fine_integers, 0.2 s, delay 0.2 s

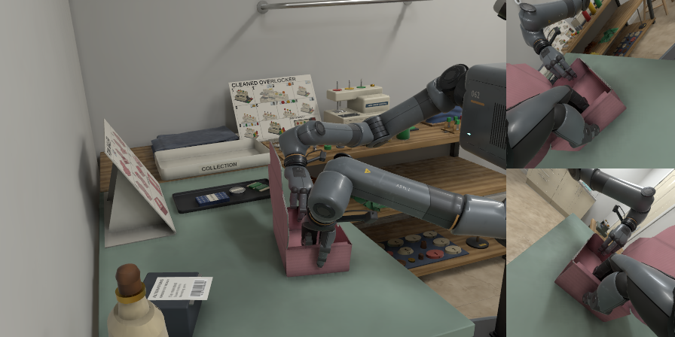R 607 -57 42, 12 15 -98, 3 99 16, 3, tips 17 38 123, 24 58 124, 6 58 124, -14 43 57. L 624 164 39, 11 1 -99, 10 99 2, 3, tips 19 -37 122, 24 -57 123, 6 -56 121, -14 -44 56. Base. Camera 864 1033 581, -11 -94 -33, -99 13 -5
60747,-5657,4153,565,30147,2357,338,1719,3781,12279,2446,5757,12409,560,5779,12361,-1356,4311,5745,62378,16442,3885,1564,30298,199,323,1879,-3690,12211,2445,-5696,12253,560,-5629,12124,-1362,-4350,5632,0,0,0

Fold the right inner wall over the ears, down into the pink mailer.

60917,-5921,3120,1141,31351,1779,23,2047,6544,11027,2346,4252,11783,560,4381,11627,-1359,4285,5711,61786,16890,3037,235,31530,-2033,5,2082,-6032,11222,2340,-4240,11648,560,-4580,11613,-1356,-4259,5692,3,0,-4
